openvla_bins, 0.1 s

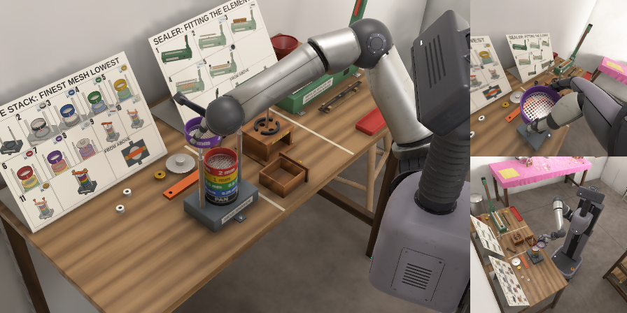R -64 -57 1240, -49 45 75, 50 -56 66, 74, tips 13 -4 104, 20 82 105, 4 82 105, -9 36 47. Base. Camera 1054, 1 -76 -65

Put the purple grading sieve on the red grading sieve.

134 133 139 128 133 132 185 128 128 128 128 128 128 128 128 128 128 128 128 128 128 128
